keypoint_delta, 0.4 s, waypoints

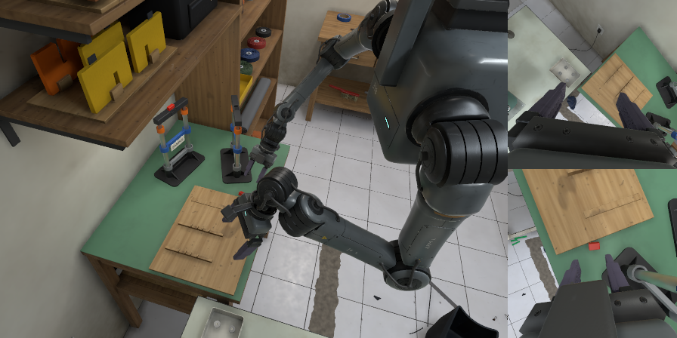R 47 995 904, -37 86 -34, -86 -18 48, 48. L -13 716 444, -43 90 -3, -31 -11 94, 94. Base. Camera 1088, 4 73 69, 100 -5 0

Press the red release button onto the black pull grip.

R449516483533497491535521498 L500500500500500500500500500 B500500500
